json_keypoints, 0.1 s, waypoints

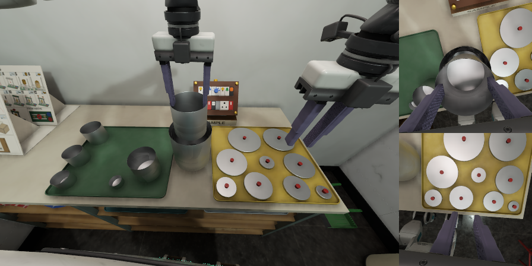R 380 -210 268, 0 0 -100, 0 -100 0, 32. L 489 74 285, 0 0 -100, 1 -100 0, 86. Base. Head 6 46. Camera 150 8 507, 69 7 -72, 10 -100 0
{"right": {"points": [380.0, -210.4, 388.3, 380.1, -183.9, 268.4, 380.1, -236.0, 268.2]}, "left": {"points": [489.2, 73.9, 405.3, 489.6, 20.7, 285.4, 489.0, 126.7, 285.2]}, "base": [0.0, 0.0, 0.000], "head": [0.098, 0.803]}

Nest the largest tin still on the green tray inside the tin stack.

{"right": {"points": [381.0, -209.0, 388.2, 381.1, -182.8, 268.2, 381.1, -234.8, 268.1]}, "left": {"points": [488.8, 74.8, 367.5, 489.1, 21.1, 247.5, 489.2, 128.5, 247.4]}, "base": [0.0, 0.0, 0.001], "head": [0.100, 0.803]}
